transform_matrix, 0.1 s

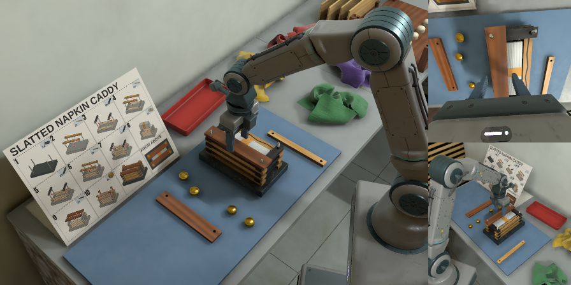R 507 -122 143, 1 0 -100, -43 -90 0, 54. Base. Camera 350 760 1091, 17 -66 -73, -97 -24 0
matrix: 0.904 -0.427 0.009 0.507 -0.427 -0.904 -0.002 -0.122 0.009 -0.003 -1.000 0.143; gripper: 0.054
base: 0.000 0.000 0.000

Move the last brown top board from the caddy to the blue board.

matrix: 0.904 -0.427 0.010 0.507 -0.427 -0.904 -0.002 -0.122 0.009 -0.003 -1.000 0.129
